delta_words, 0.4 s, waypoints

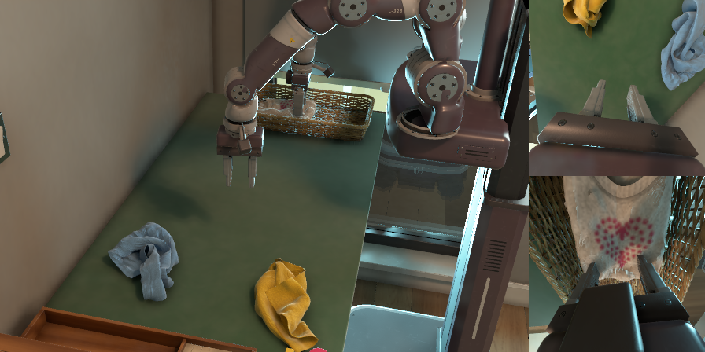R 131 913 1889, 0 100 0, 18 0 98, 70. L -37 773 1226, 0 100 0, -100 0 7, 40. Base. Camera 1744, 1 53 85, 100 -2 0

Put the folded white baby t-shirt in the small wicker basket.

R left 1 down 16 tipaway 0 L right 0 tipaway 0 B500500500
